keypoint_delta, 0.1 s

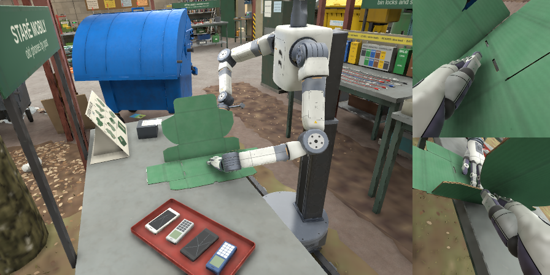R 42 670 1331, -8 98 -20, -35 -22 -91, 29, tips 55 104 74, 27 143 98, 4 153 102, -17 144 98, -40 121 88. L 34 734 1060, -8 97 23, 27 25 -93, 29, tips 56 -104 74, 26 -142 99, 4 -153 102, -18 -144 99, -39 -121 88. Base. Camera 1499, -3 45 89, 100 6 0

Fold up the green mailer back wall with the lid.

R485487461512499530512509518t500499500i500503495m500501500r500500500l500502497 L499507504502498504511509475i501503502m501510511r501501501l500498497 B500500500
